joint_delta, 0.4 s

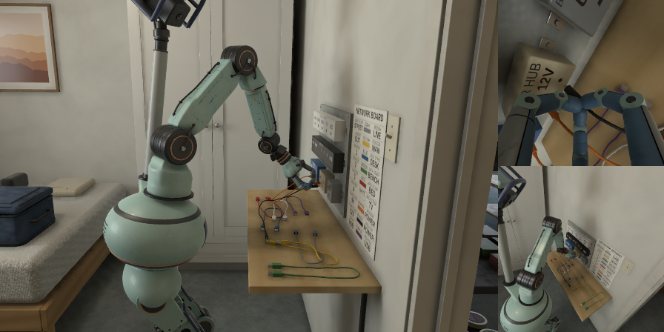R joints -21 31 121 63 -32 150, 533 98 915, 66 -22 -72, -69 22 -69, 0, tips 0 -7 130, 9 3 133, -8 3 133. Torso joints 285. Base. Camera -144 -1226 1344, 29 93 -23, 96 -30 1

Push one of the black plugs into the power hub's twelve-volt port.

R512500480534530456502t500509494i481491483m519490483 B500500500
